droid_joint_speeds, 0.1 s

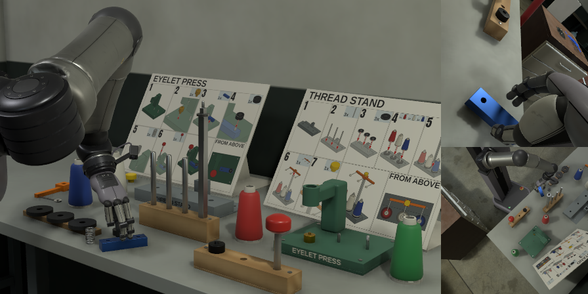R joints 116 -7 31 84 137 79 8, 434 -51 35, 9 -8 -99, -67 -75 0, 37, tips 13 14 104, 20 64 105, 5 64 105, -9 34 56. Torso joints 742. Base. Camera -644 -742 461, 89 40 -20, 41 -91 1

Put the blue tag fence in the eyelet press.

[-0.10, -0.01, -0.01, -0.05, -0.04, -0.03, 0.02, 0.54, 0.000, 0.000, 0.000, 0.000, 0.000, 0.000, 0.000, 0.000, 0.000, 0.000, 0.000, 0.000, 0.000, 0.000, 0.000, 0.00]
